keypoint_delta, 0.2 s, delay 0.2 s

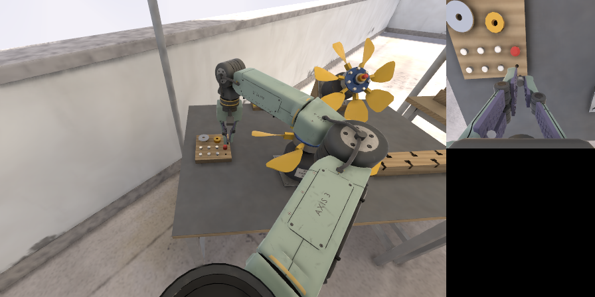R 20 447 534, -1 100 0, 100 1 0, 10. Base. Camera 560, 0 69 73, 100 0 0

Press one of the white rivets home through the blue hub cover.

R562413497511500502491500496 B500500500
